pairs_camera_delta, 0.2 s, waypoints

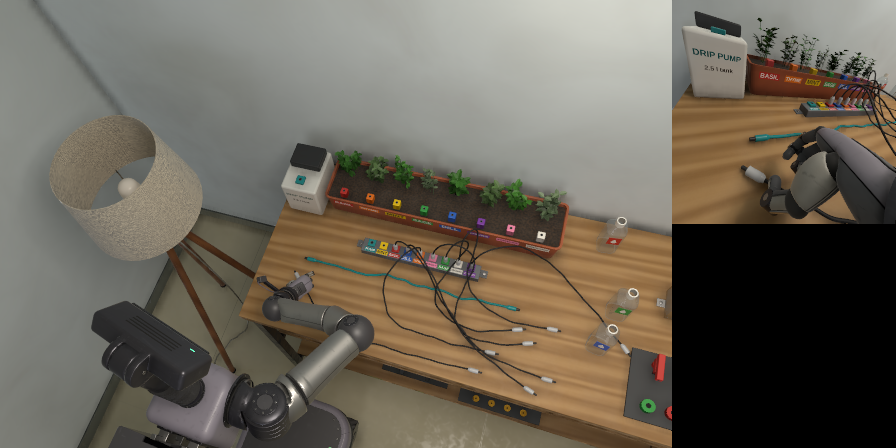R -113 171 1761, -13 -4 99, 88 -46 9, 15, tips 14 20 91, 14 58 92, 6 37 62, -8 34 55. Base. Camera 2460, -15 -44 -89

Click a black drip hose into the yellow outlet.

position x=+0 y=+1 z=+6 rotation rx=+0.0 ry=-0.1 rz=-0.1 grip=+1 thumb thumb_x=+0 thumb_y=+0 thumb_z=+0 index index_x=+1 index_y=+0 index_z=+0 middle middle_x=+0 middle_y=+0 middle_z=+0 ring ring_x=+0 ring_y=+0 ring_z=+0 | base forward=+0 left=+0 turn_left=+0.0
